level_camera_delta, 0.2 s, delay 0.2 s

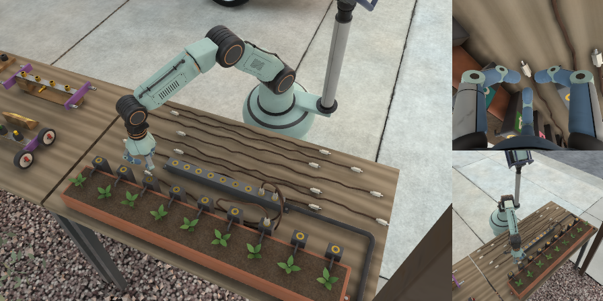R -315 1000 788, -4 100 0, 100 4 6, 25, tips 0 -21 132, 18 10 133, -18 10 133. Base. Camera 1908, -3 77 64, 100 3 0

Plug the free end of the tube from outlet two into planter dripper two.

R499506495499500500499t500500501i500500500m500500500
